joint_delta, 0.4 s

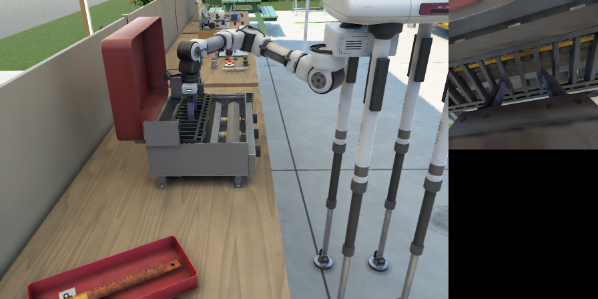R joints 40 106 -84 101 -73 92 62, 725 108 169, 1 0 -100, 0 -100 0, 70. Torso joints 583. Base. Camera 553 1380 674, 4 -89 -45, -100 -3 -3

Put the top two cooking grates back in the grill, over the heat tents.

R514504510533508498517490 B500500500
